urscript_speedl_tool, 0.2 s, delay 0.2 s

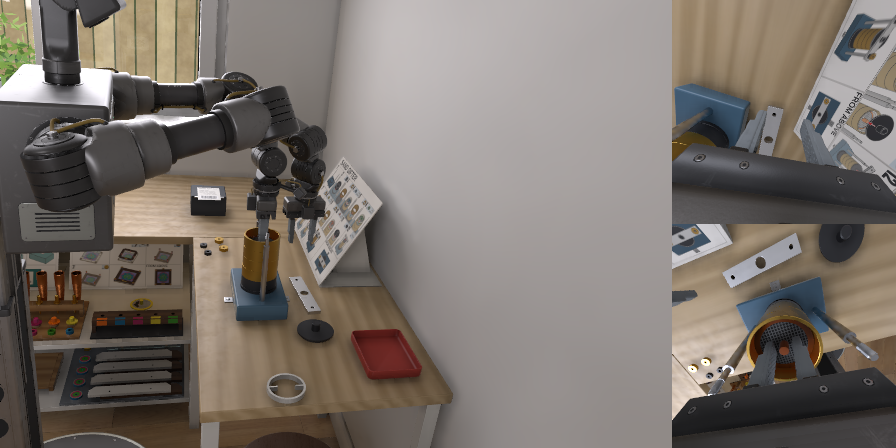R -112 609 1296, 0 100 0, 17 0 -98, 24. L -17 674 1456, 0 100 0, 94 0 35, 48. Base. Camera 1556, 5 39 92, 99 -13 0

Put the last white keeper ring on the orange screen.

speedl(in_tool([0.000, 0.002, -0.097, 0.00, 0.00, 0.00]), a=5) # right
rq_move(200) # right
speedl(in_tool([0.000, 0.000, 0.000, 0.00, 0.00, 0.00]), a=5) # left
rq_move(143) # left
set_base([0.000, 0.000, 0.00])
